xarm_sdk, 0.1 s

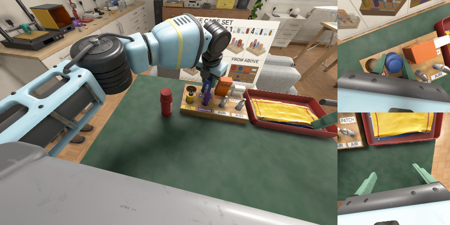R 434 -379 171, 14 1 -99, 13 -99 0, 99. L 657 -75 90, 29 -19 -94, -56 -83 -1, 41. Base. Head 12 52. Camera 198 16 415, 60 13 -79, 21 -98 0
right.set_servo_cartesian([433.7, -379.2, 170.9, 179.8, -7.8, 7.5])
right.set_gripper_position(763)
left.set_servo_cartesian([657.0, -75.3, 90.3, -179.6, -20.1, -34.1])
left.set_gripper_position(316)
base.move(0.0, 0.0, 0.0)
head.move(12.1, 52.1)

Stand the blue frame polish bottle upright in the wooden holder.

right.set_servo_cartesian([433.8, -379.0, 171.1, 179.8, -7.8, 7.5])
left.set_servo_cartesian([657.0, -75.2, 91.3, -179.6, -20.1, -34.1])
left.set_gripper_position(401)
base.move(-0.2, -0.2, 0.0)
